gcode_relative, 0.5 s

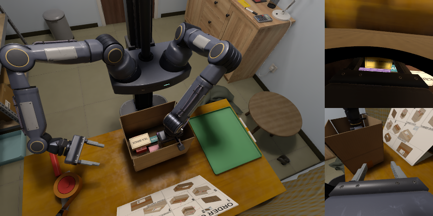R 457 -360 155, 37 83 -42, 92 -40 0, 70. L 468 -30 62, 0 0 -100, 3 -100 0, 88. Base. Camera 741 -224 918, -47 23 -85, 34 94 7

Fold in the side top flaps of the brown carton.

T2 G91 G1 X-0.3 Y-0.6 Z69.2
